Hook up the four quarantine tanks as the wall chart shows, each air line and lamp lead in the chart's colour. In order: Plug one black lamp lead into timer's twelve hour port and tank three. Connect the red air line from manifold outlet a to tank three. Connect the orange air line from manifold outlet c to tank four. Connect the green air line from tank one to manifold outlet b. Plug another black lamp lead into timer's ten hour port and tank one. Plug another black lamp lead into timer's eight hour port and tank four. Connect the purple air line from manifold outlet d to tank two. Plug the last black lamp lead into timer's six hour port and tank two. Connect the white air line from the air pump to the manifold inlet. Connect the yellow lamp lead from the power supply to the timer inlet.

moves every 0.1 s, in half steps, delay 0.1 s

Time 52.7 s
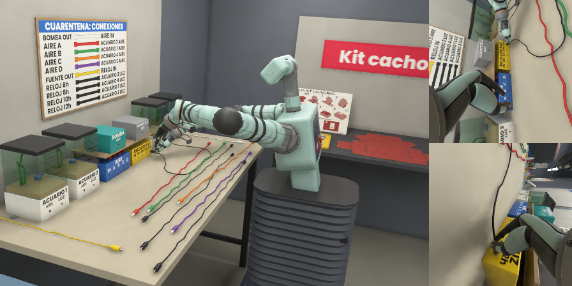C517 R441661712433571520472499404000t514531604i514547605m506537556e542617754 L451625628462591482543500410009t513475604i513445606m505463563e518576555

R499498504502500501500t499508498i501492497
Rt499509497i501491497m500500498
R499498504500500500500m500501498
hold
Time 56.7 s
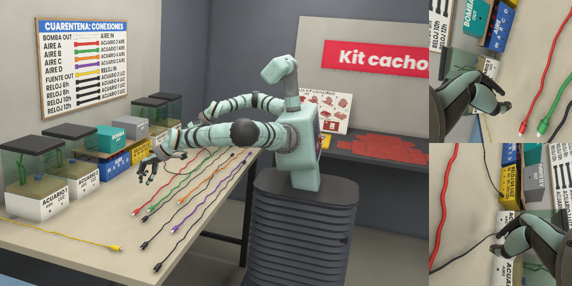C517 R482648748482586548406499466008t512525604i513554605m505536563e569599783 L446646582481592467587500450009t513475604i513445606m505463563e531582542

R545504547490536497500 L496512468500486500500
R545506547492536498500 L498512470500488500500
R545506547492536498500 L499508473500490500500
R542506544492532498500 L500506475500490500500
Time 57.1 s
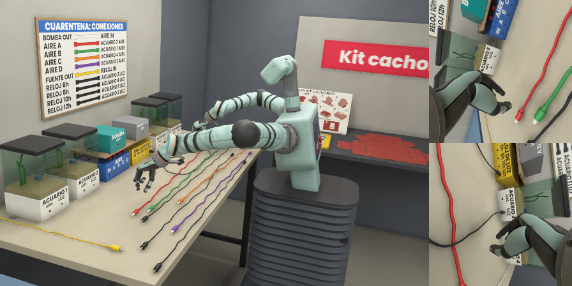C517 R492650758496589545400499493008t512525604i513554605m505536563e576598786 L445650575484592465591500459009t513475604i513445606m505463563e531582542

R539506539492528498500 L499506479500492500500
R534506534494526500500 L498506483500494500500
R528504528496522501500 L500504485500494500500
R523504523496518499500 L501502488
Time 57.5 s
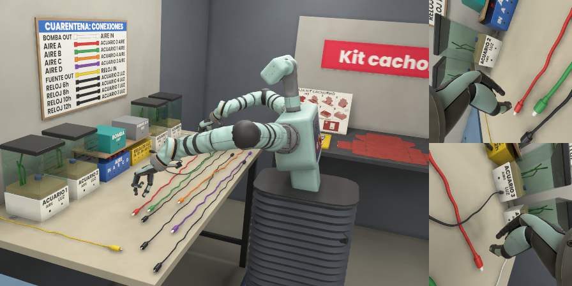C517 R500652766505592540401499514008t512525604i513554605m505536563e582597788 L444652570487593465593500464009t513475604i513445606m505463563e531583542

R518504517496514499500 L501500490499496502500
R513500512498508499500 L502498494
R509498506500504500500 L503498497500498500500
R505498503 L502498499
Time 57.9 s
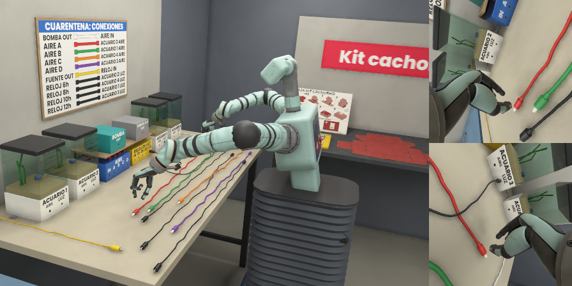C517 R503653770509593537403500522008t512525604i513554605m505536563e584597789 L444652568487592464594500467009t513475604i513445606m505463563e531583542

hold
hold
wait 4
R501498498
hold
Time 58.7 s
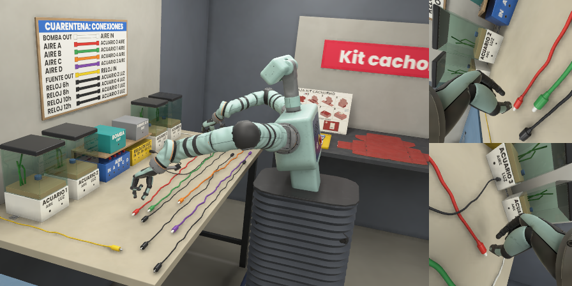C517 R503653770509592537403500523008t512525604i513554605m505536563e584597789 L444653568487592464594500467009t513475604i513445606m505463563e531583542

hold
hold
R502500501502500501500 L502500501498500501500
R502506499506500500500 L502504501493500502500
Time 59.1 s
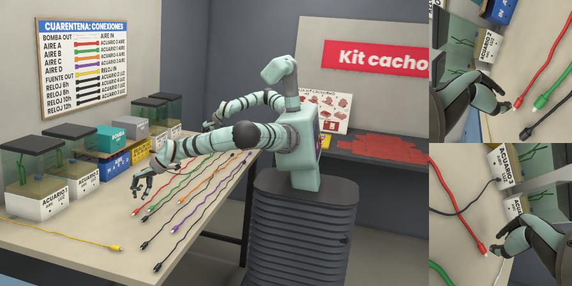C517 R503653770509592538403500523008t512525604i513554605m505536563e584597789 L444653568487592464594500467009t513475604i513445606m505463563e531583542

R502512499515500498500 L501510502486500505500
R502516499520500495500 L501516504481500507500
R503518497520500495500 L501518504479500509500
R503518497520500495500 L501518502480500507500e473504516
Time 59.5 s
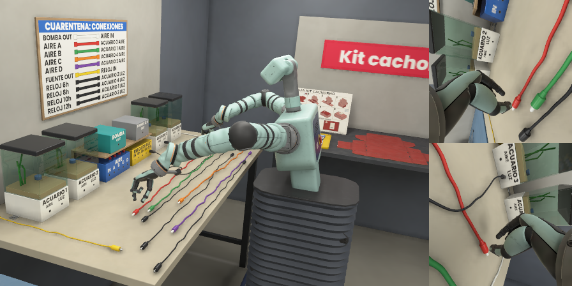C517 R504657770511586549403500523008t512525604i513554605m505536563e579600787 L444657568483586452594500467009t513475604i513445606m505463563e528584543

R502516499519500497500 L501516502482500506500
R504516499518500496500 L501512502482500506500
R502514499516500496500 L504512501484500506500
R502512499513500497500 L504512501488500505500
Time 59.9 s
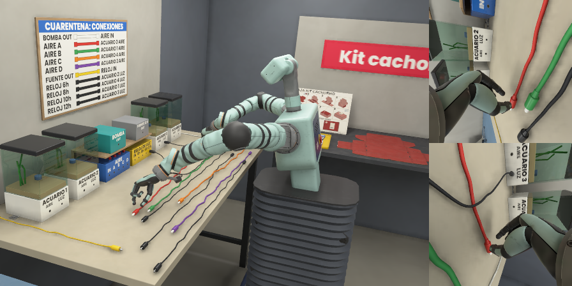C517 R504661770514578560403500523008t512525604i513554605m505536563e574603785 L444660568479578441594500467009t513475604i513445606m505463563e524585546

R503512497511500499500 L502514501491500504500
R502514499509500498500 L501514502493500502500
R502516501 L502514501
R504514501t500502500i500498500 L502512501t500499500i500503499
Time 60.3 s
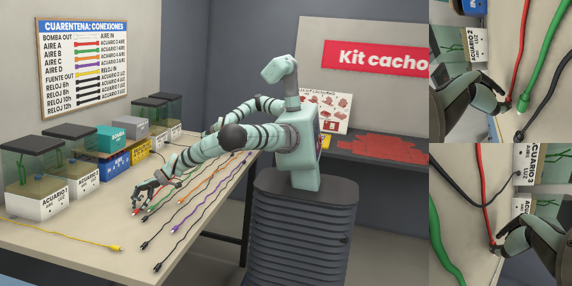C517 R504664770515574565403500523008t512525604i513554605m505536563e572606784 L443664568478575437594500467009t513475604i513445606m505463563e521587547

R504508501t500503499i500497499m500500499 L502508501i500504499
R502504501t500501500i500499500 Lt500494499i501508498m500500498
Rt500502499i500497499 L504500501t500501500i500499500m500500499
Rt501506499i501494499m500500498 Lt501496499i501503499
